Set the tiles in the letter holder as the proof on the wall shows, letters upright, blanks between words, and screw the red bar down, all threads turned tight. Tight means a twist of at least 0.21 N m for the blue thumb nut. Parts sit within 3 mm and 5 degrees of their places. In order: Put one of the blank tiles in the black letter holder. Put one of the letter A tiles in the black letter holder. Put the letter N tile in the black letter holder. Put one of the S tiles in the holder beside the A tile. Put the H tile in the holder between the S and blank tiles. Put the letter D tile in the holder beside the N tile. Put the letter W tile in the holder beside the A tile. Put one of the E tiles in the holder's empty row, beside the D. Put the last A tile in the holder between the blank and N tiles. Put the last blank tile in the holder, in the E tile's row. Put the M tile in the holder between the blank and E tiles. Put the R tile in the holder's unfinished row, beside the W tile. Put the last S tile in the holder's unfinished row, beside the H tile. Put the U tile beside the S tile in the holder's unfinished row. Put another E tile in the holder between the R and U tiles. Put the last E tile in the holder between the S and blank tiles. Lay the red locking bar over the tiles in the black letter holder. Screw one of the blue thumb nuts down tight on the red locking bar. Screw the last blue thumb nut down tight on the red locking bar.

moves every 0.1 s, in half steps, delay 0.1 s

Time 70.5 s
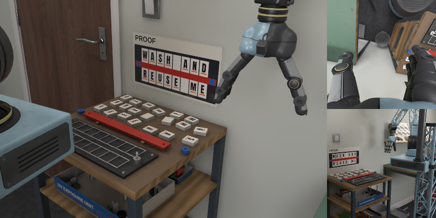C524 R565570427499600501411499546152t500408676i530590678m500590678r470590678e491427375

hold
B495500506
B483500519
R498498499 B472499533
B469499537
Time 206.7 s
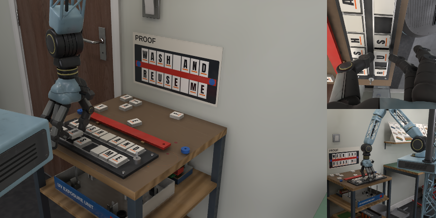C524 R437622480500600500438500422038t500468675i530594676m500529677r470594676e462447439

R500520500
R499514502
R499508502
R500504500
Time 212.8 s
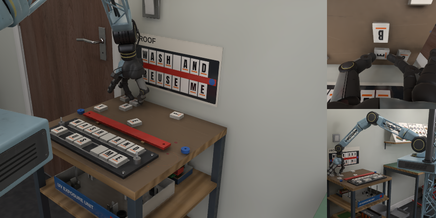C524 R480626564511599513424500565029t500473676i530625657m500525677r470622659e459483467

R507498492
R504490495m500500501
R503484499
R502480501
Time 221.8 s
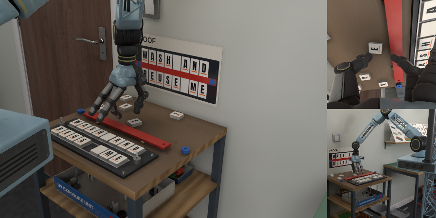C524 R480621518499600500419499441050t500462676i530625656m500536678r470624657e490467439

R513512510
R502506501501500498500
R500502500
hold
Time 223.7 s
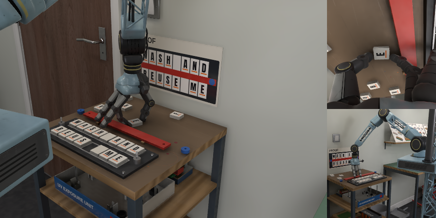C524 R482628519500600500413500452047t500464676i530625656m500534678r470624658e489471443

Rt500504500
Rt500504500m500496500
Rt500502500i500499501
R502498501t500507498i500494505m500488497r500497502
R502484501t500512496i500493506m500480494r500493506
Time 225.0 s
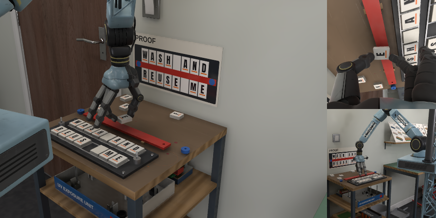C524 R470617500500600501419501441038t500469675i530605672m500530677r470607671e482454432

R436498392497480501500
R439504394497482501500
R443508402497484501500i500496502r500500499
R451512422497486501500
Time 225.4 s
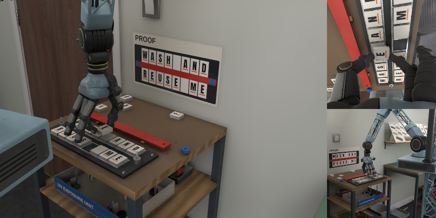C524 R456618478500600501428501431038t500469675i530599674m500530677r470602674e473444428

R466514441497490501500i500496502r500499500
R481512467r500495502
R492508488
R497506497500500500500i500498500r500495502
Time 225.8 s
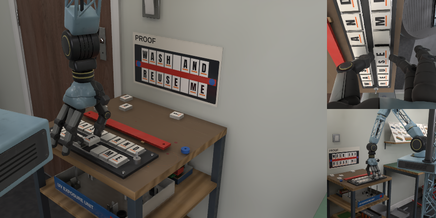C524 R451620470500600500431500427038t500469675i530596676m500530677r470598675e469443430

hold
hold
hold
hold
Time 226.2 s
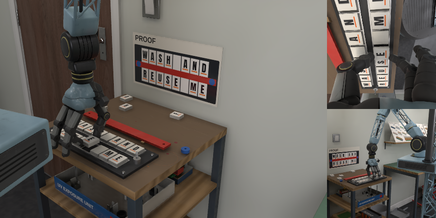C524 R451620470500600500431500427038t500469675i530594676m500530677r470596676e468443430

R499506502500498500500
R499514502
R500520500
R500520500
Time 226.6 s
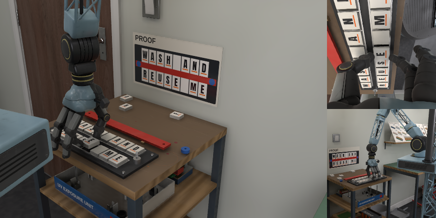C524 R451623470500600500432500427038t500469675i530594676m500530677r470596676e467445433

R500514500
R500508500
R500504500
hold
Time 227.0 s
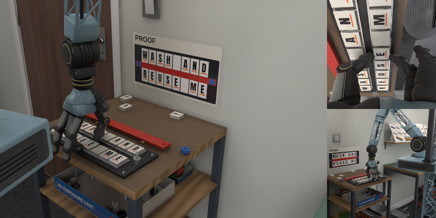C524 R451625470500600500432500427038t500469675i530594676m500530677r470596676e467446435

hold
Rt500507498m500489497
R500500500t500501500m500499500
Rt500499500m500501500
hold
R500498500t500499500m500500499
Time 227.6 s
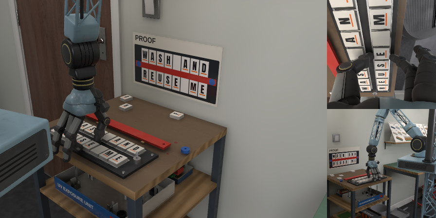C524 R451625470500600500432500427042t500467676i530594676m500532678r470596676e467446435

R500494500t500498500i500502499m500501500r500502499
R500482500t500496500m500503500
R504470501t500496500i500507497r500507497
R510464513500498500500i500517491r500515492
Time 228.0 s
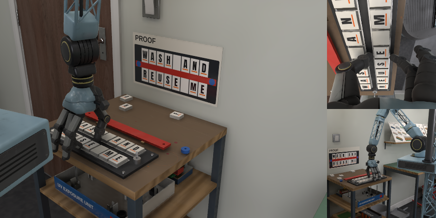C524 R451621470500600500432500427047t500464676i530597675m500534677r470599674e468444431

R519466527i500520488r500516490
R538476556500496500500i500519487r500516489
R556486581500494500500t500499500i500512491m500501500r500513490
R567500596499492502500i500508494r500510493
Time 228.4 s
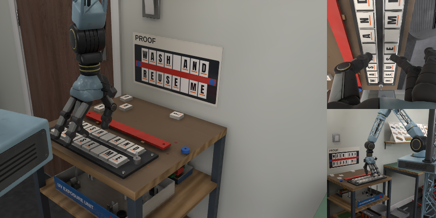C524 R459616481500600500434500425049t500462676i530620661m500535677r470619662e477445427

R568510599500492500500i500505496
R561520589500494500500r500503498
R550524574503496499500
R532524545503498499500
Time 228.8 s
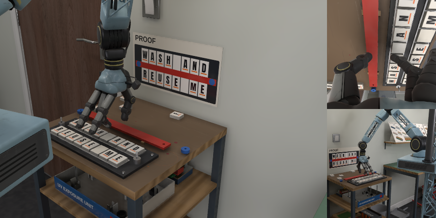C524 R472619499499600499438499421050t500462676i530624657m500536677r470625657e489458431

R514518519
R502510505
R500504500
hold
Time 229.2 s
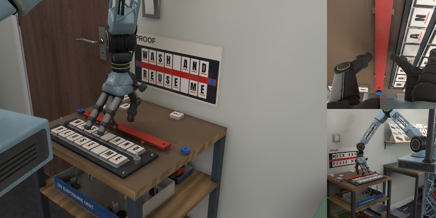C524 R474622502500600500438500421050t500462676i530624657m500536677r470624657e489460433

hold
R500500500
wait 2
R500504500
R500508500
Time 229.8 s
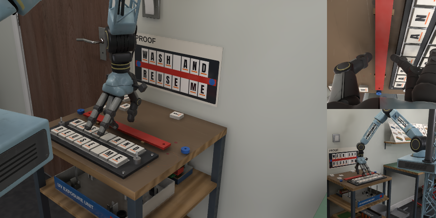C524 R474622502500600500438500421050t500462676i530624657m500536677r470624657e489461434

R500516500
R500522500
R500518500
R500510500
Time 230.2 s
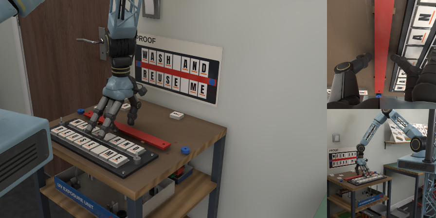C524 R474626502500600500438500421051t500462676i530624657m500536677r470624657e490463436

R500504500
hold
hold
hold
Rt500503500m500498500
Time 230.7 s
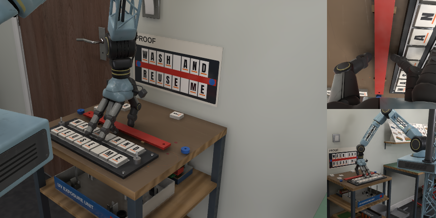C524 R474627502500600500438500421051t500462676i530624657m500536677r470624657e490463436

Rt500507500m500494500
Rt500510500m500491500
Rt500501500m500500501
Rt500504499i500498502m500494499r500499501
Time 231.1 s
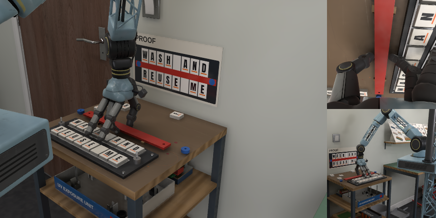C524 R474627502500600500438500421038t500469676i530624657m500529677r470624657e490463436

Rt500510497i500493506m500485496r500496504
Rt500516495i500493506m500476492r500492507
Ri500492506r500491507
R500492500t500515496i500492506m500479493r500492506
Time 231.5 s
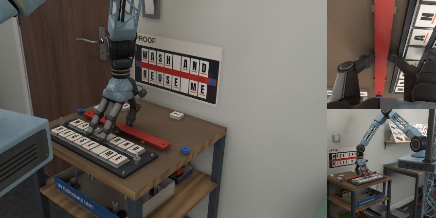C524 R474627502500600500438500421032t500471675i530617663m500526677r470617663e490463436

R500476500i500492506r500492506
R496464494i500492505r500492505
R489460485i500492505r500492505
R474462468i500492505
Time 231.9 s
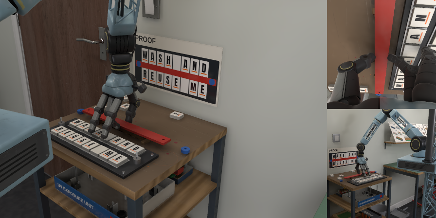C524 R473621501500600500438500421032t500471675i530607670m500526677r470607670e488459432

R460466449i500492505r500494504
R447474433
R443482428
R444490430r500500499
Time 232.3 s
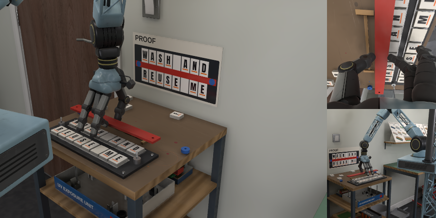C524 R463615488500600501438501421032t500471675i530600675m500527677r470602674e481448427

R452498438
R467504454497498501500r500500499
R482508475r500495502
R492506493r500493503
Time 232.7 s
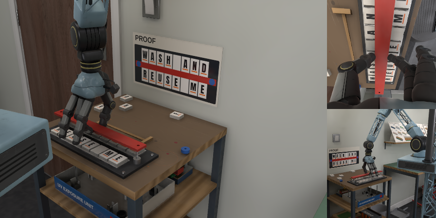C524 R455616478500600500439500421032t500471675i530599675m500527677r470600674e475444427

R498504499
hold
hold
hold
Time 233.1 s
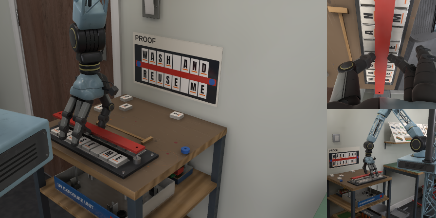C524 R455616478500600500439500421032t500471675i530599675m500527677r470595676e475445428

R500500500503502499500
R502502501504502500500
hold
R502502501
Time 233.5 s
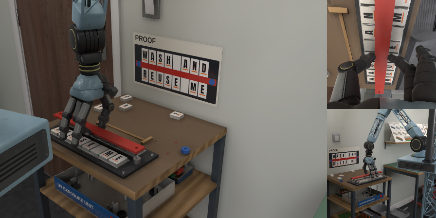C524 R455617478500600501438501421032t500471675i530599675m500527677r470595676e474444428

R500504500
R500506500
R500506500
R500506500
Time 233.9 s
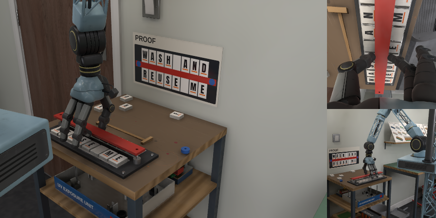C524 R455618478500600501438501421032t500471675i530599675m500527677r470595676e474445429

R500504500
hold
hold
hold
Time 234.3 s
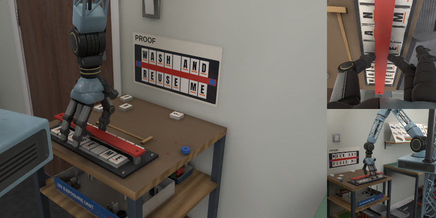C524 R455619478500600501438501421032t500471675i530599675m500527677r470595676e474445429

R498504499
R498508499
R500510500
R500510500
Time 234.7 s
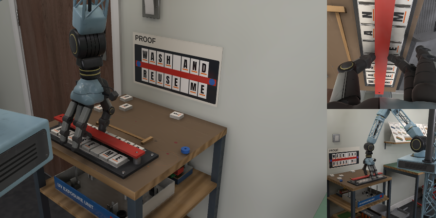C524 R455620478500600501438501421032t500471675i530599675m500527677r470595676e473446431

R501508498
R501504498
hold
R500500500
hold
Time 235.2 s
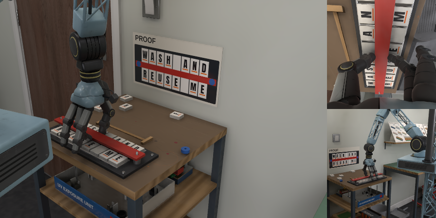C524 R455622478500600501438501421032t500471675i530599675m500527677r470595676e473447432

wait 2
Rt500507498m500489497
R500498500t500499500m500499500
Rm500501500
hold
R500498500t500499500m500501500
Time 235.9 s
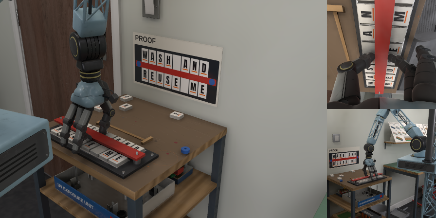C524 R455622478500600501438501421035t500470676i530599675m500528678r470595676e473447432

R500494500t500498500i500502499m500502500r500502499
R500474500t500496500i500506497m500504500r500507497
R500456500t500496500i500514491r500516492
R496458505500502500500i500513491m500503500r500517490
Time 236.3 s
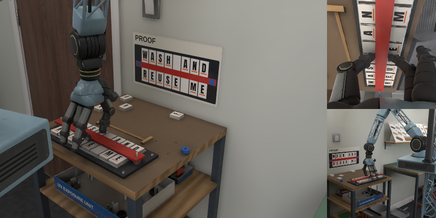C524 R455618478500600501438501421040t500467675i530603673m500530678r470600674e474444428

R491470516500504500500i500512492r500516489
R482482540500510500500i500513490r500514489
R473490562500514500500r500510492
R461498586500518500500i500506495r500506495
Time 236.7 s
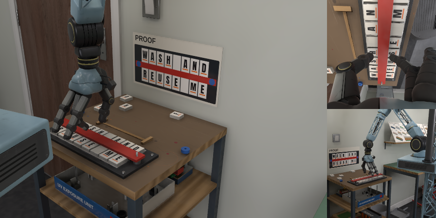C524 R452612484500600502434502425044t500465675i530620661m500532678r470620661e472443428

R455504601498520499500i500503497
R452508608500520500500r500502499
R449512611500520500500i500501499
R449516611500522500500i500504497
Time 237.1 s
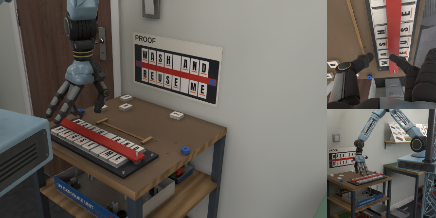C524 R443613505500600500424501435044t500465675i530622660m500532678r470625657e467453442

R449520611502522501500
R454524604502520501500i500502498
R458526593502518501500
R466526575503514499500
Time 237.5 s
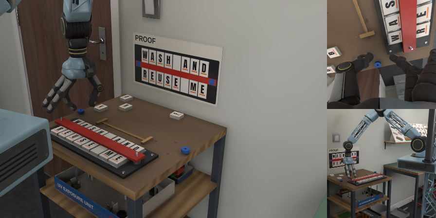C524 R434617526500600499416499446044t500465675i530625656m500532678r470625657e462462453

R475522552503510499500
R489516528
R497512512
R501506503502500501500
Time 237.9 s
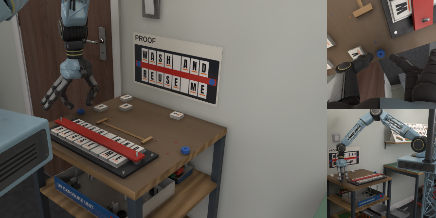C524 R428622538500600499412500453044t500465675i530625656m500532678r470625657e457472461

R500502500
hold
hold
R501502498500510500500t500503500m500498500
